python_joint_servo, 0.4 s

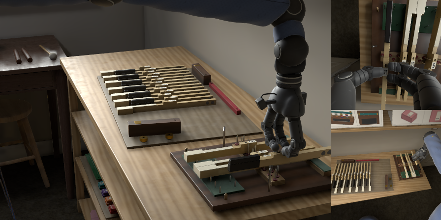R joints 104 49 -130 44 -75 27 -4, 858 -804 100, -1 0 -100, 1 100 0, 6, tips 0 -15 159, 15 13 160, -15 13 160. Torso joints 678. Base. Camera 173 -1884 714, 30 88 -37, 94 -33 -1
arm.servo_j([1.817, 0.854, -2.276, 0.771, -1.315, 0.471, -0.070])
arm.gripper.move(0.006)
arm.move_thumb(0.000, -0.015, 0.159)
arm.move_index(0.015, 0.013, 0.160)
arm.move_middle(-0.015, 0.013, 0.160)
torso.move(0.678)
base.move(0.000, 0.000, 0.000)

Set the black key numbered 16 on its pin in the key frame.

arm.servo_j([1.822, 0.880, -2.257, 0.835, -1.283, 0.403, -0.015])
arm.gripper.move(0.000)
arm.move_thumb(0.000, -0.009, 0.154)
arm.move_index(0.015, 0.007, 0.157)
arm.move_middle(-0.015, 0.007, 0.157)
